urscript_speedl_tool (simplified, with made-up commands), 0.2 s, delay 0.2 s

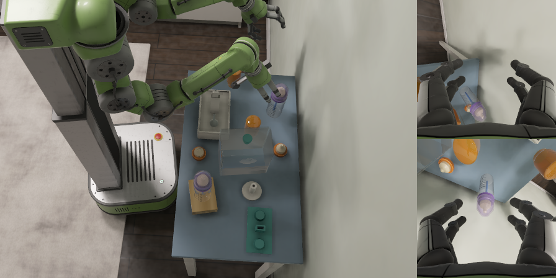R 213 1177 746, 40 91 14, -43 5 90, 84, tips 19 -50 147, 18 50 147, -18 50 147, -18 -50 146. L 248 1191 1011, 63 77 -1, 77 -63 5, 85, tips 19 51 146, 18 -50 147, -18 -50 147, -18 50 147. Base. Camera 1407, 1 91 42, 100 -1 0

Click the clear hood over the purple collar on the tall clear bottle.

halt
